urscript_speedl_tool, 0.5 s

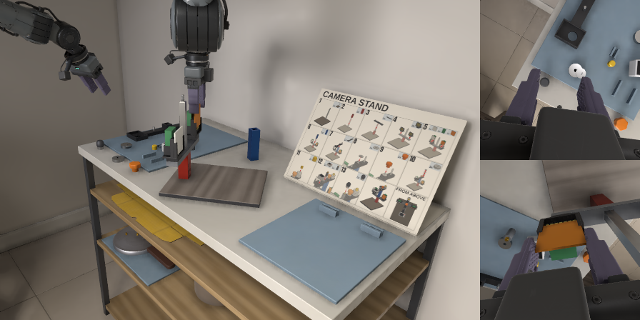R -117 301 1101, 0 100 1, -16 1 -99, 60. L -457 293 1244, 24 85 47, 89 0 -45, 48. Base. Camera 511, 2 39 92, 100 -4 0

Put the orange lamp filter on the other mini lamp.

speedl(in_tool([0.001, 0.000, 0.025, 0.00, 0.00, 0.00]), a=5) # right
rq_move(120) # right
speedl(in_tool([0.000, 0.000, 0.000, 0.00, 0.00, 0.00]), a=5) # left
rq_move(124) # left
set_base([0.000, 0.000, 0.000])
